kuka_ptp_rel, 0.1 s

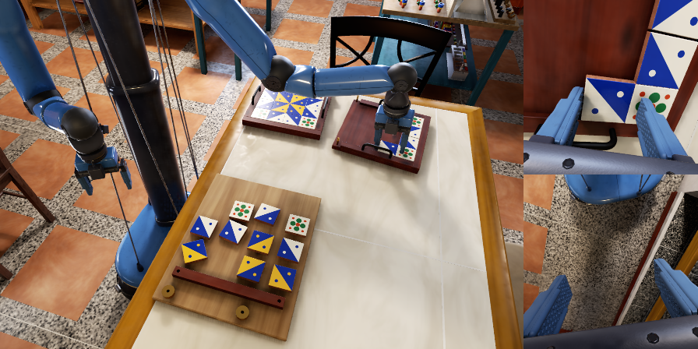R joints -32 -10 125 0 -115 32, 311 -69 1022, 0 0 -100, 0 100 0, 94. L joints 63 36 68 1 -96 -99, 353 739 1058, 8 11 -99, 59 80 14, 61. Torso joints 845. Base. Camera 1034 204 1793, -65 14 -74, 21 98 1

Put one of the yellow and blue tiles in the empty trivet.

R: PTP_REL {A1 0.01, A2 -0.07, A3 0.07, A4 0.00, A5 0.02, A6 0.00}
L: PTP_REL {A1 0.19, A2 0.60, A3 -0.12, A4 0.31, A5 -1.39, A6 -0.08}
